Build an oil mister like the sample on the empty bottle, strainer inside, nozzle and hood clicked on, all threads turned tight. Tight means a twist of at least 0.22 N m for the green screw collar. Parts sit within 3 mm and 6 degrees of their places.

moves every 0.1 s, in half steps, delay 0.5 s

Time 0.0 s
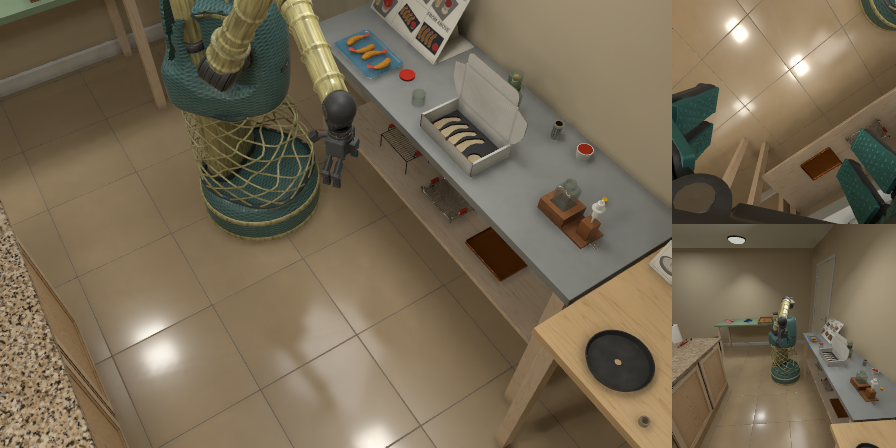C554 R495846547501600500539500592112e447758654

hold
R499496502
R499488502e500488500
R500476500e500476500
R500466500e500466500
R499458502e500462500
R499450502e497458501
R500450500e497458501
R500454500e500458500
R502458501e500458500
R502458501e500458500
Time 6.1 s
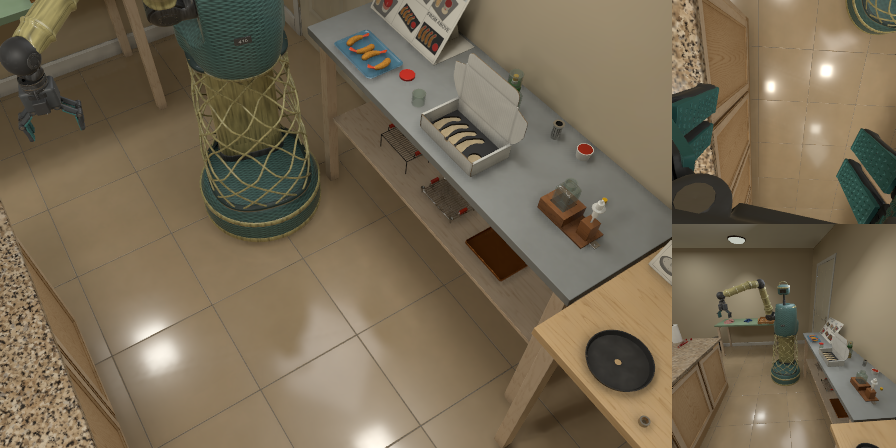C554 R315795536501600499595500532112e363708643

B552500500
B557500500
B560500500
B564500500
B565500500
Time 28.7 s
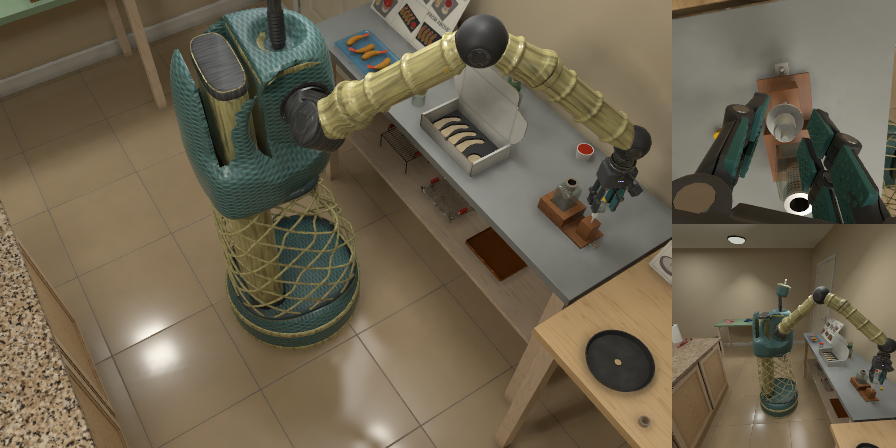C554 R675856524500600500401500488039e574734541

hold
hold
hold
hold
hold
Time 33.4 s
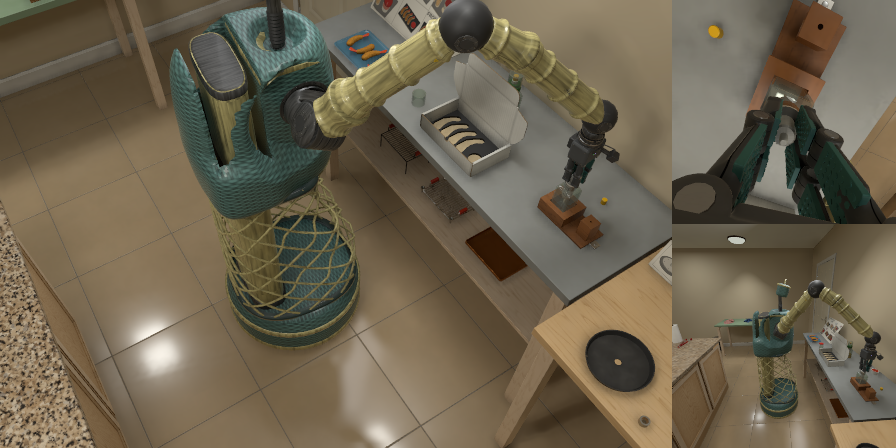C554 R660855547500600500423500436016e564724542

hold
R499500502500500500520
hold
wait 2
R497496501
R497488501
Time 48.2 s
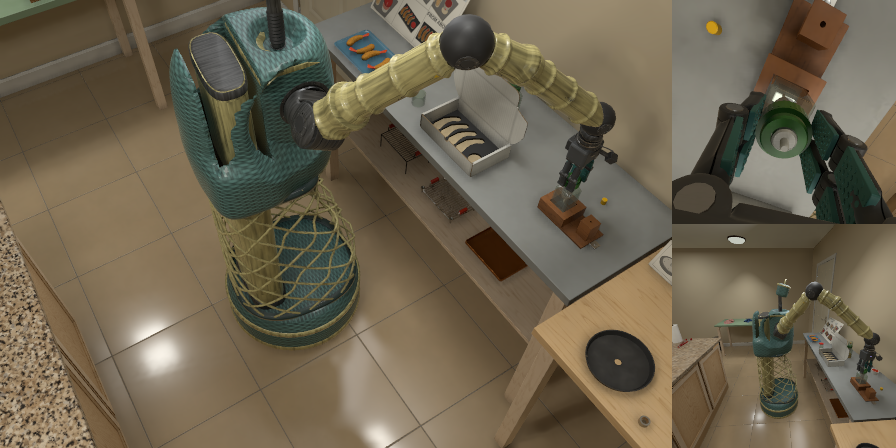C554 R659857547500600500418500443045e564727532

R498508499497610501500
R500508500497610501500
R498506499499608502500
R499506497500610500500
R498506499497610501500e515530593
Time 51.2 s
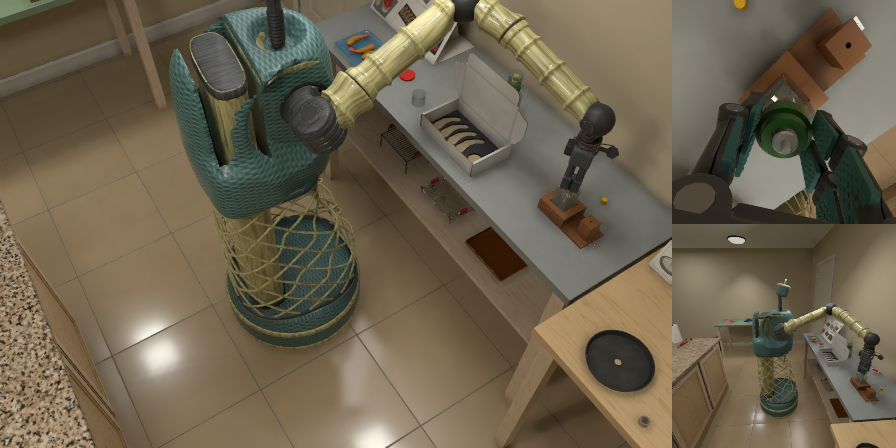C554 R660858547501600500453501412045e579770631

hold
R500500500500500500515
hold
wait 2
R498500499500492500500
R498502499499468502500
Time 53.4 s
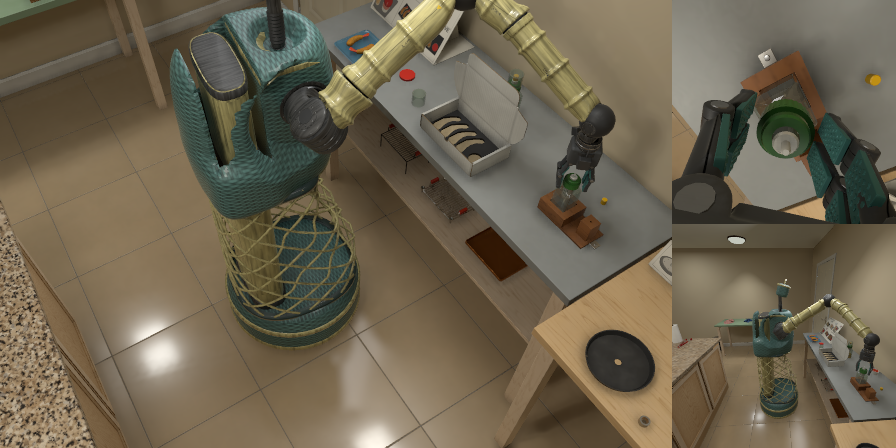C554 R659858547500600500599500490060e575749616

R499498502500392500500
R499498502500392500500
R499498502500394500500e489470424
R500498500500394500500
R500498500500394500500
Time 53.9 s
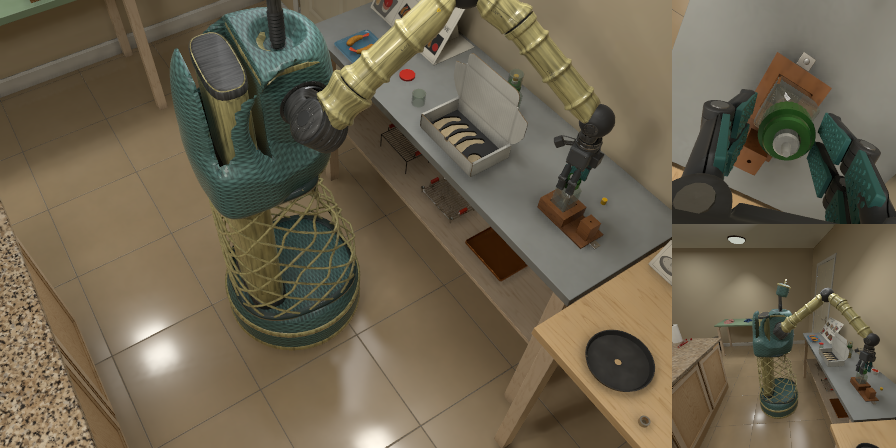C554 R659858547500600500559500581060e572736600

R499498502502392501500e491482418
R499498502502392501500
R499500502500392500500
R499498502500394500500
R497498501500394500500
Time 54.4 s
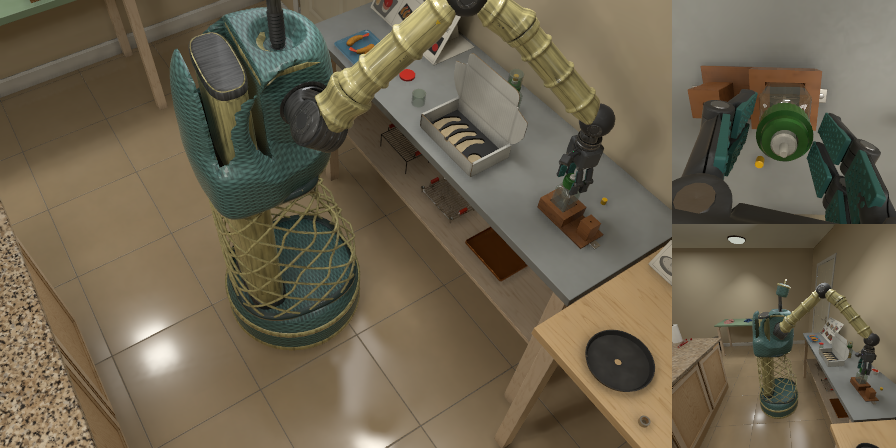C554 R659858547500600500461500592060e569727579

R500498500500392500500e493504414
R500498500500392500500
R499500502500394500500
R499500502500398500500
R499498502502412501500e494520432
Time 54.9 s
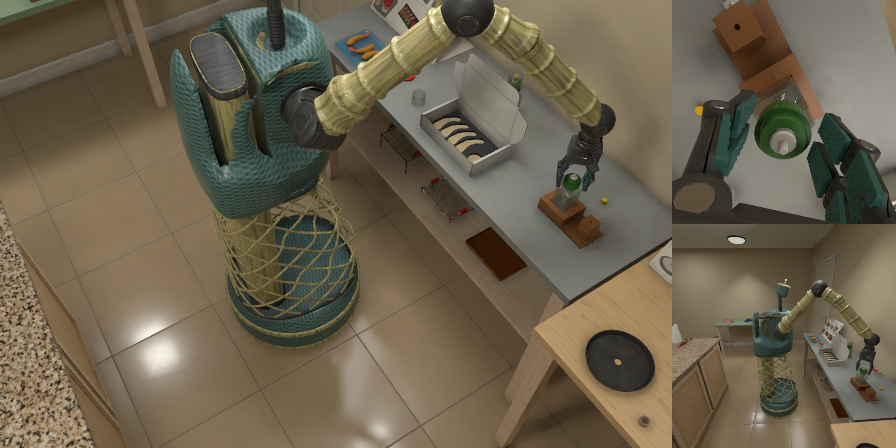C554 R659858547500600500401500514060e566724555

R499498502502434501481
R499498502500466500500
hold
hold
R497500501500506500500
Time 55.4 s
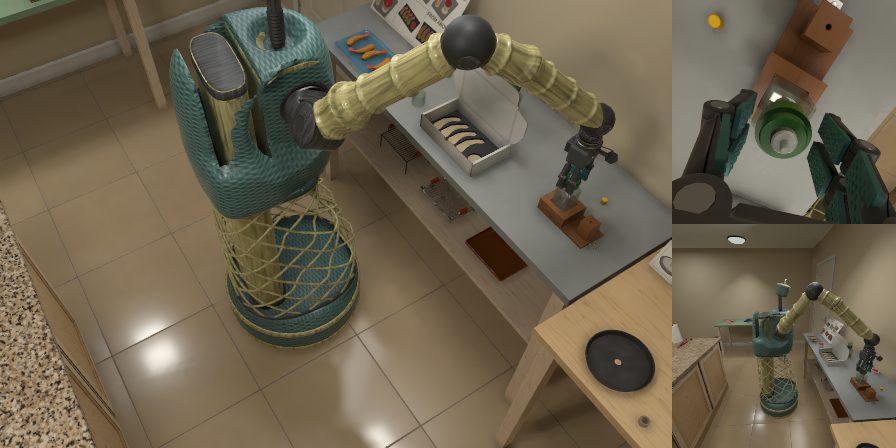C554 R659858547500600500435500424060e564727532

R498500499500530500495
R498500499500558500500
R497500501500584500500
R497502501500602500500
R499502502497608501500
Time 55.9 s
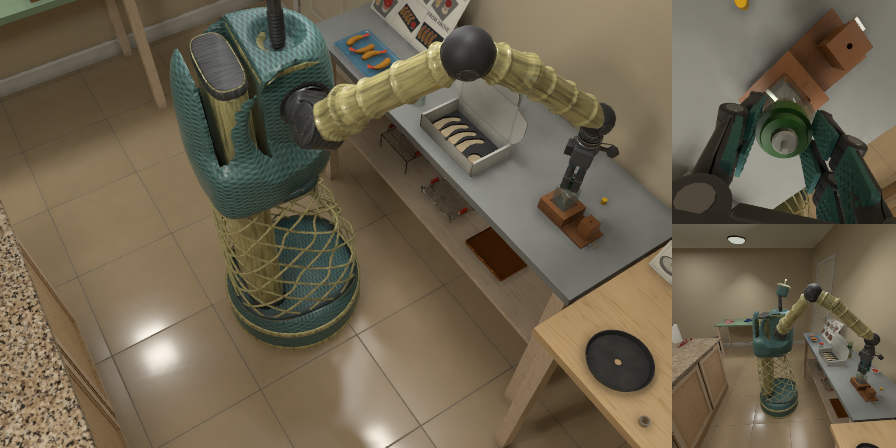C554 R659857547500600500454500411046e564729525

R500502500497606501500e511488598
R498502499499606502500
R498502499500608500500
R498502499497608501500e510504595
R498502499497608501500
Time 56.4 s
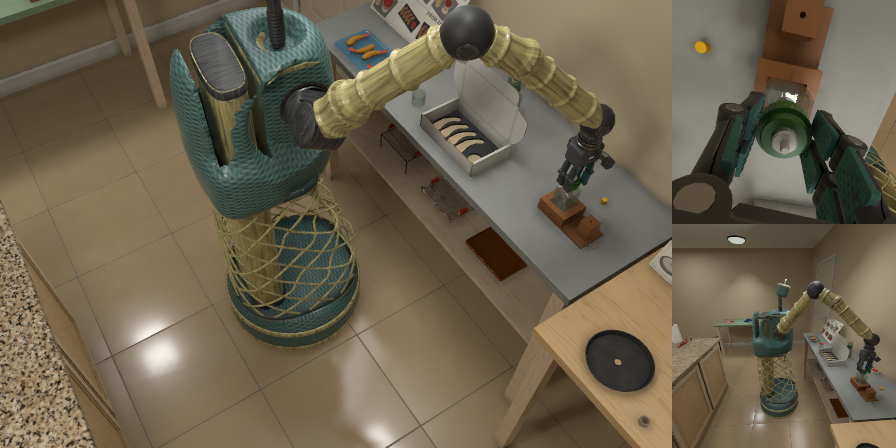C554 R659857547501600501407501464046e564725538

R498502499499608502500e512514594
R498502499499608502500
R498502499497606501500
R498502499497606501500
R498502499497608501500e514536586
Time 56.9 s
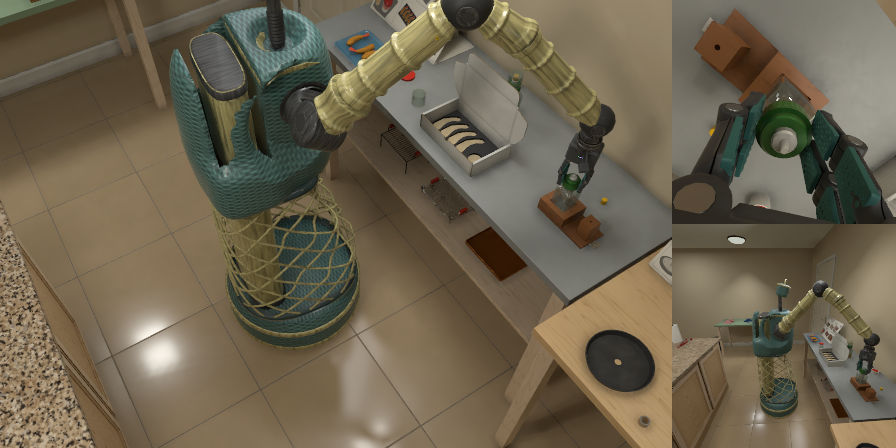C554 R659858547500600501421500562046e567724562

R498502499497610501500
R498502499497608501500e514544584
R498502499497606501500
R498502499497608501500
R498502499497610501500e512552568
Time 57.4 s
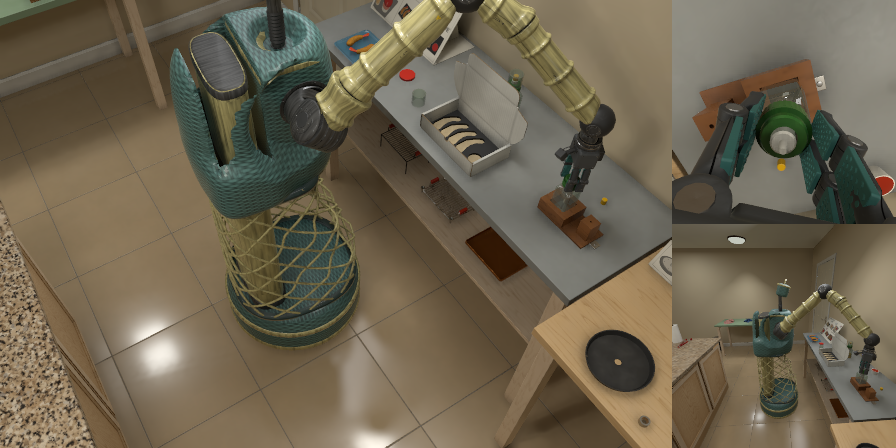C554 R659858547500600501512499599046e570729585

R498502499497608501500
R498502499497606501500e513554557
R496502498499608502500
R498502499499608502500e513552547
R498502499499608502500
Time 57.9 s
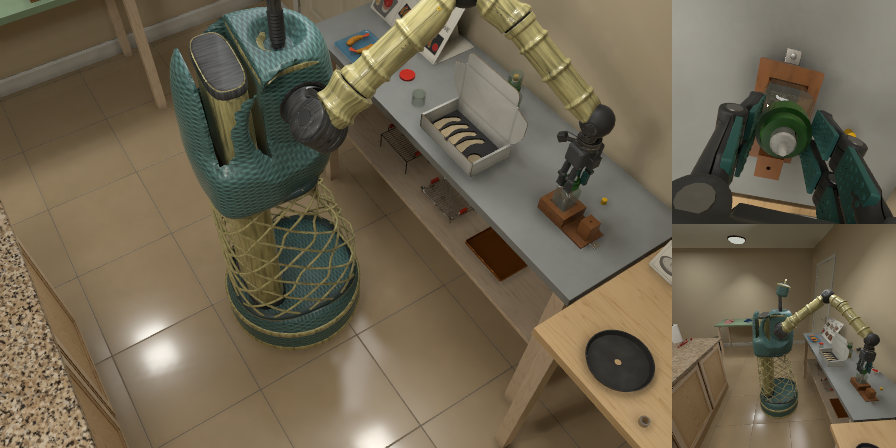C554 R660858547501600501592499539046e573739605

R498504499499606502500e510550537
R498504499499608502500
R498504499499608502500e508548532
R498504499498604499500
R496504498497602501500e507540525
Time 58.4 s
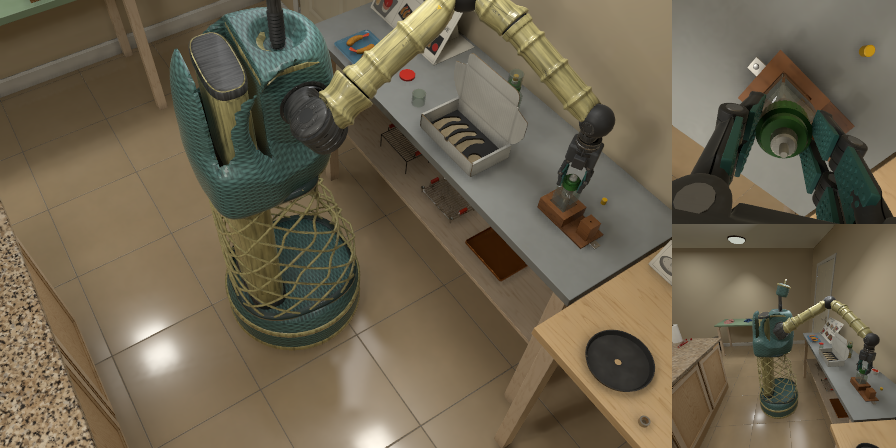C554 R660858547501600501581500441046e576753620

R497504497499588502500e509540521
R499504497497568501500
R498504499497538501500
hold
hold
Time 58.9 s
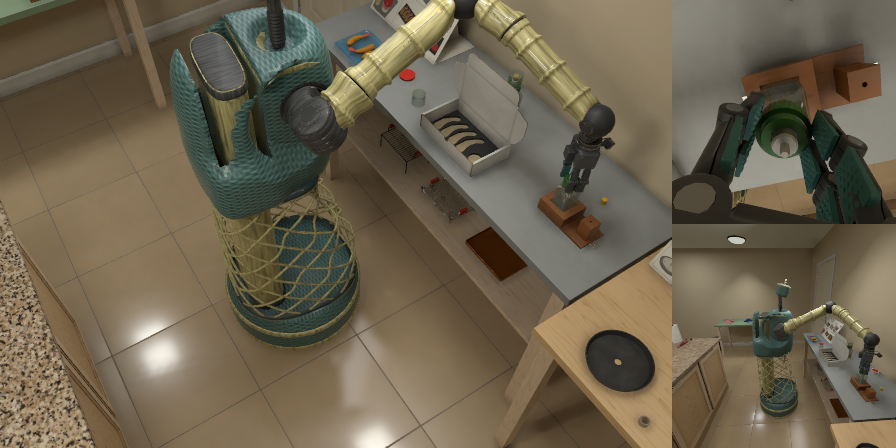C554 R660858547501600501493501400045e578765628

R500500500500500500500
hold
hold
hold
R498500499500500500514
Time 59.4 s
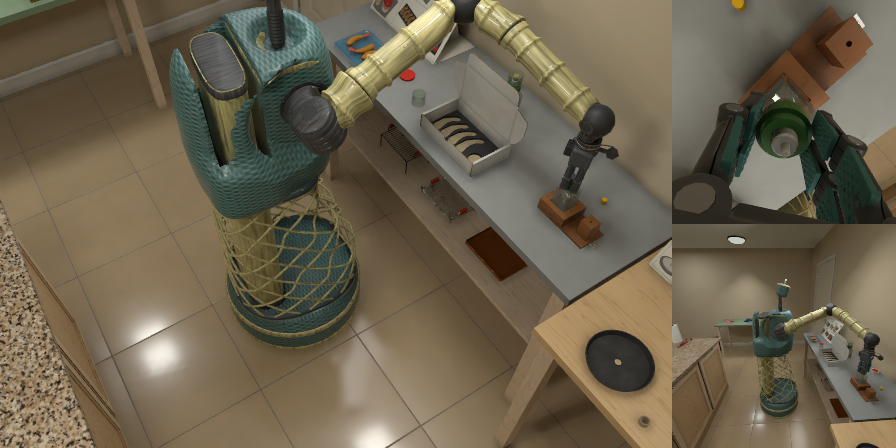C554 R660858547501600501453501412045e579771632

hold
hold
hold
R499498502500498500500
R498500499498478499500
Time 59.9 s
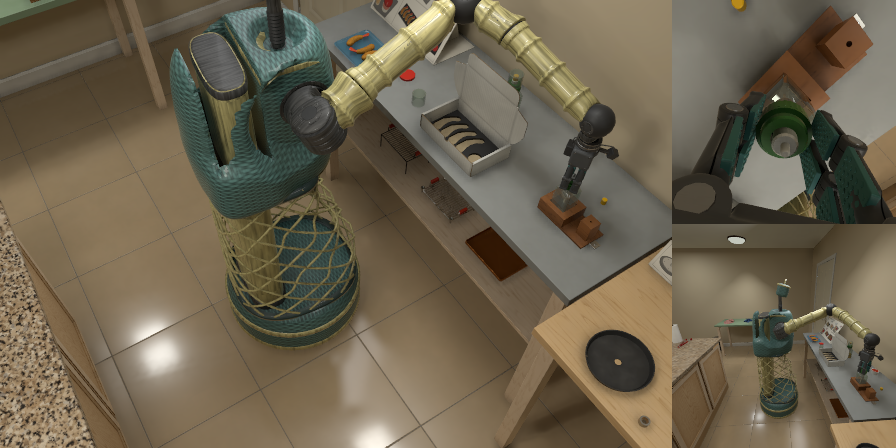C554 R660858547500600501452501412046e579771631

R499502497498452499500e498488495
R498500499500426500500
R498498499500406500500e495466481
R498498499500398500500
R499498502500396500500e493462475
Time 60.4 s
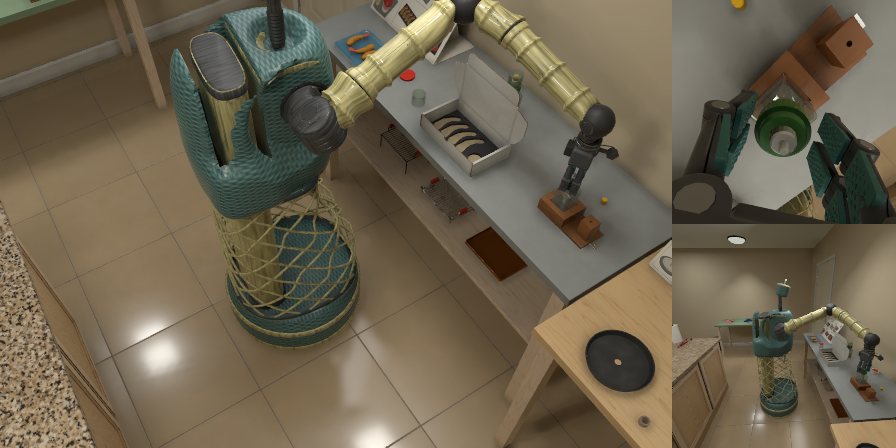C554 R660859547500600501455501411060e579770631

R499498502500394500500
R500498500500394500500e494460469
R500498500500396500500
R499500502499396502500
R499498502500396500500e491456459
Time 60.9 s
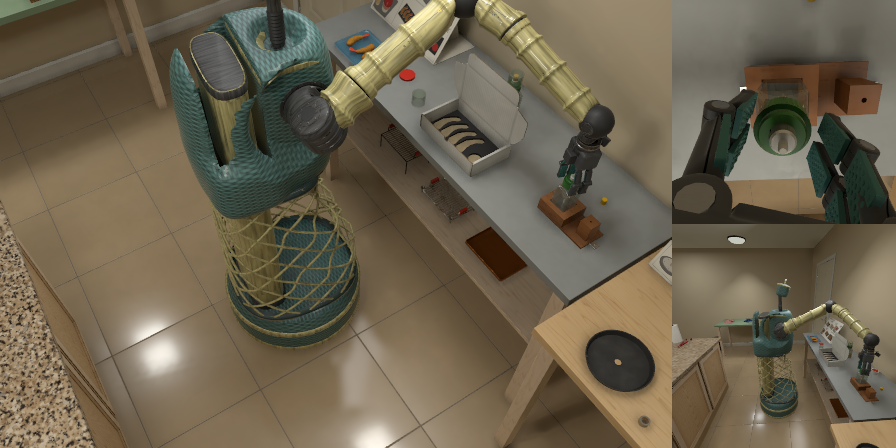C554 R659859547500600500533500406060e578763627

R500496500500396500500
R498498499500396500500
R499498502500396500500e489456448
R497498501500396500500
R499498502500396500500e490460441
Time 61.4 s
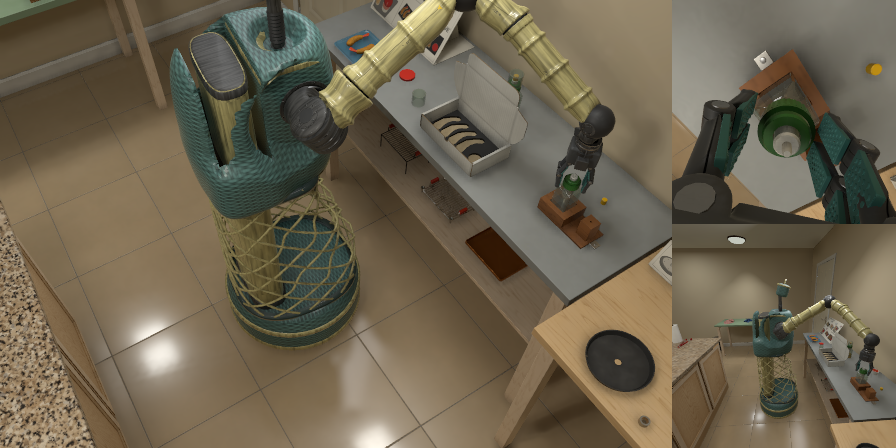C554 R660859547500600500598500478060e576751618

R499498502500394500500
R500498500500396500500
R500498500502396501500e489466428
R500498500500398500500
R499498502500410500500
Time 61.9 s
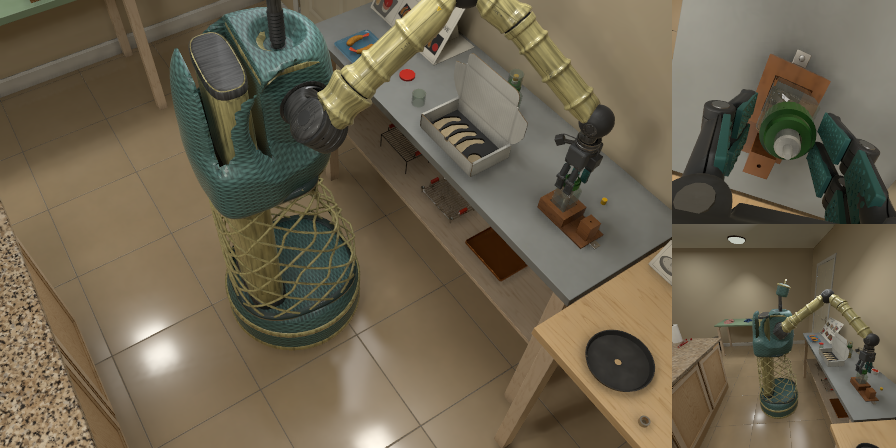C554 R659859547500600500571500571060e573739604

R499498502500428500480
R499498502500458500500
R499500502500486500500
R499500502
R497500501500504500500
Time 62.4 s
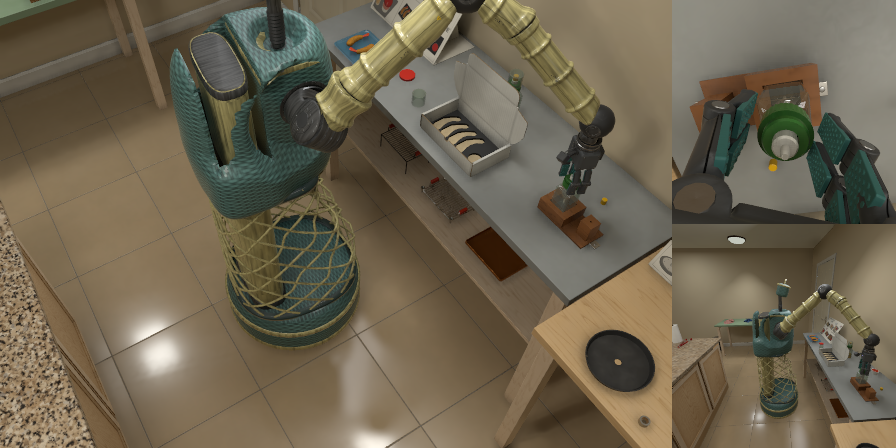C554 R659858547500600500480500598060e570729585

R498500499500538500500
R498502499500580500493e510522565
R500502500500602500500
R499502502497606501500
R500502500499584502500
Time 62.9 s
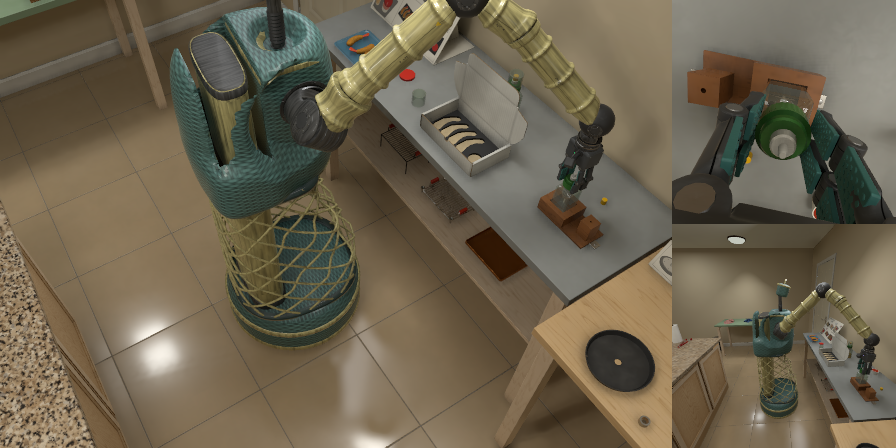C554 R659858547501600500455500589046e569726577

R500502500500554500500e509524545
R499502497498540499500
R498502499497536501500
R498502499499536502500
R498502499499538502500
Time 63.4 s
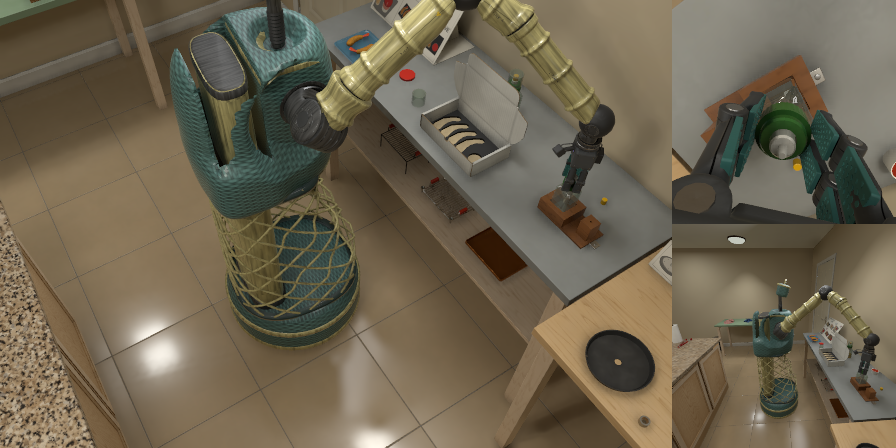C554 R659858547500600500530500595045e571732591

R499504497500560500500
R498504499497590501500
R498504499497604501500e513552566
R498504499499606502500
R499504497499608502504e512552553
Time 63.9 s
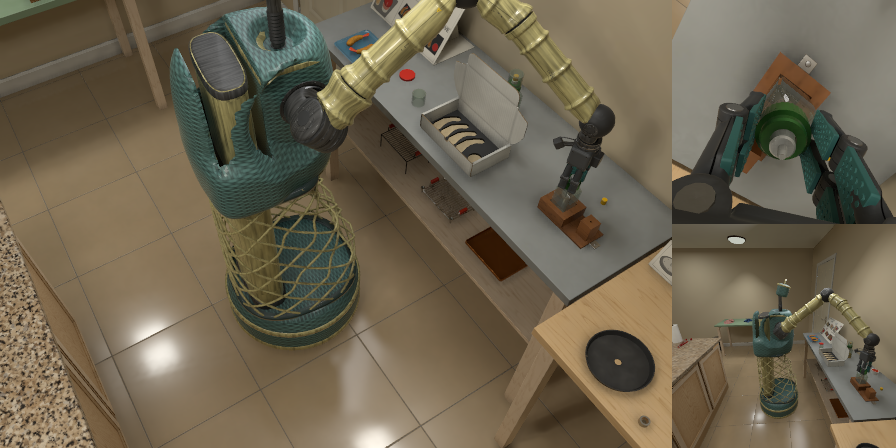C554 R659858547500600501563499577045e572736600

R499504497500608500500
R498504499500608500500e511552546
R498504499499606502500
R500504500497584501500
R500504500498556499500
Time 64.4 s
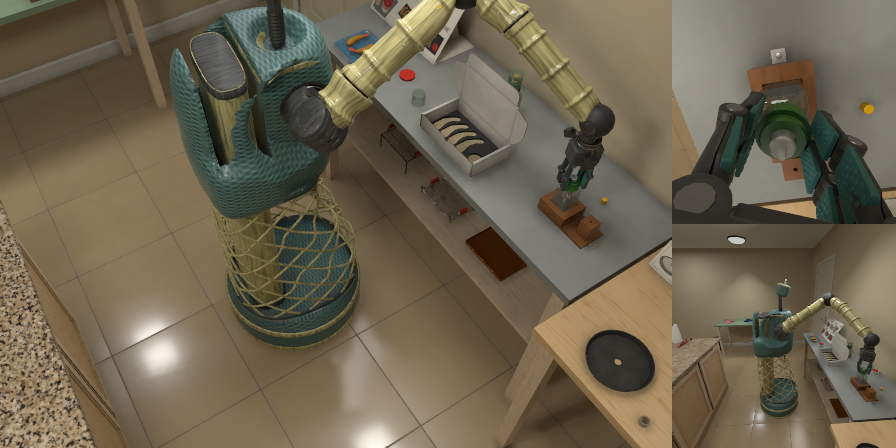C554 R659858547500600501600500501045e575746613

R499504497498540499500e505522515
R499504497498536499500
R500504500498538499500
R500504500498538499500
R498504499498530499500e502520516
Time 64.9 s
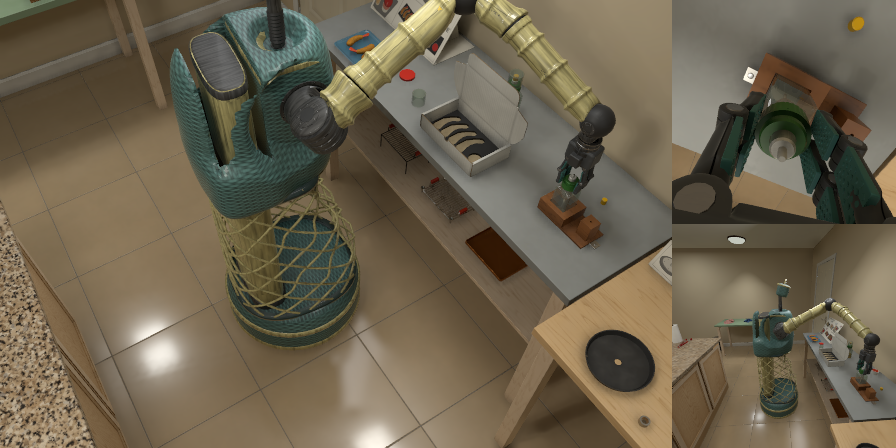C554 R659859547500600500564500423045e577758623

R500500500500494500500
hold
hold
hold
hold
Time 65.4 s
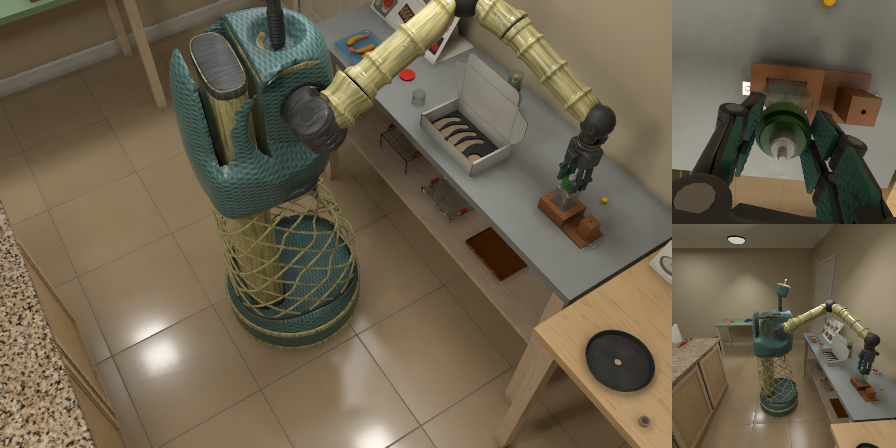C554 R659859547500600501535501406045e578761626

R498498499500516500500
R498498499500530500500
R499500502498522499500
R499500502498510499500
hold
hold
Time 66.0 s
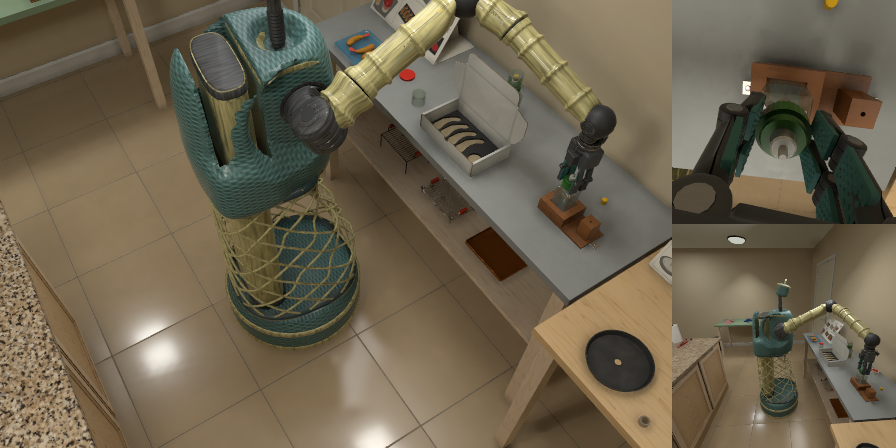C554 R660859547499600501539501408045e578762626

R498498499500504500517
hold
hold
hold
R500494500
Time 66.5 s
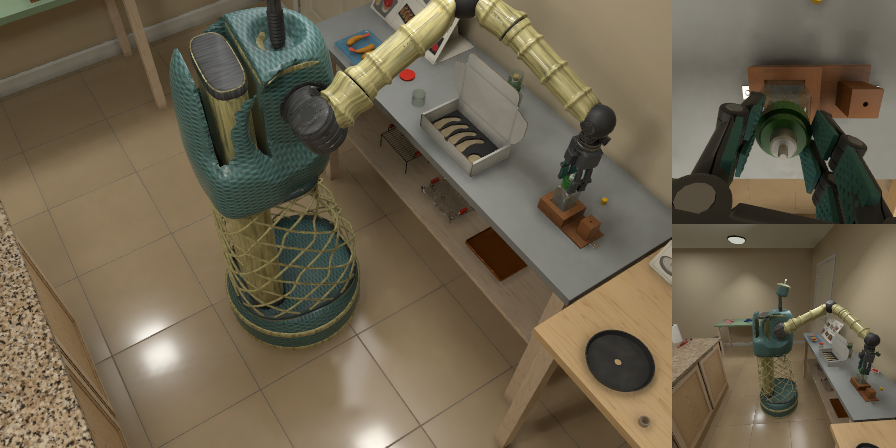C554 R660859547499600501527501404045e578763627

R500482500
R500458500
R501430503
R517434507500484500496e490476492
R546468515500458500500e506492481
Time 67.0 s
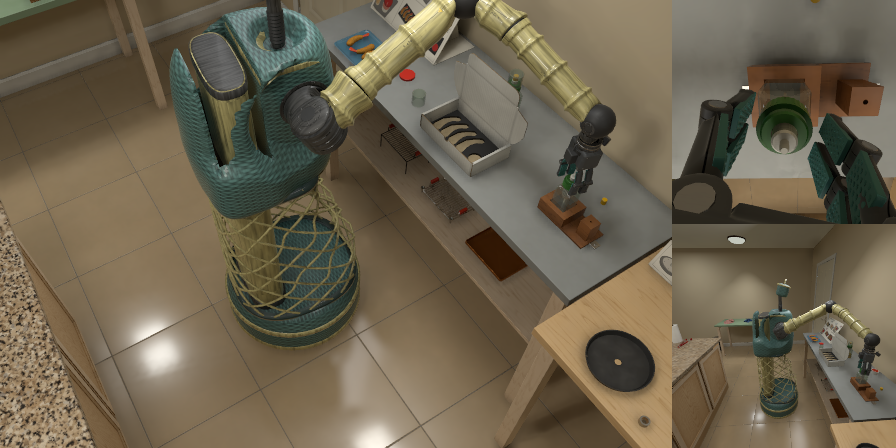C554 R659858547499600501525501403062e578763627

R566506528500436500491e518504473
R572526539500424500500e522510474
R568532546500420500495e523514477
R566532545500418500500e524516473
R570538530501418498496e532520461
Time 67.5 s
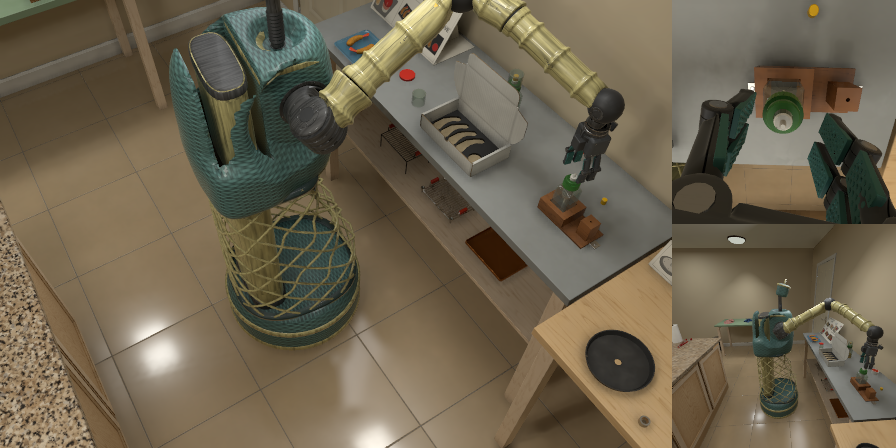C554 R662845548500600501534501406058e576758626

R576548500501420498500e543530444
R565562484501424498500e545534441
R542580483501434498500e537536453
R519584491501446498497e528534469
R508574497501458498500e519526480
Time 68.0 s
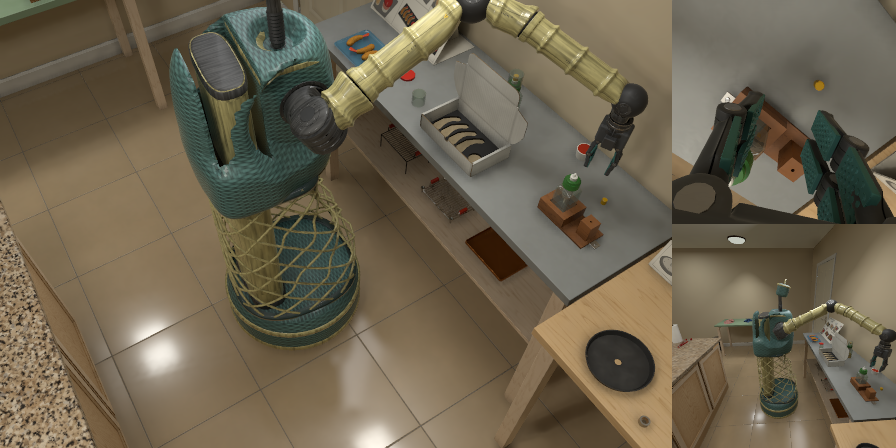C554 R681852559498600500588501453045e582761619

R501560498501470498500e514522488
R500544500501480498500
R498528499501488498500
R497516501501494498500
R497508501500496500500
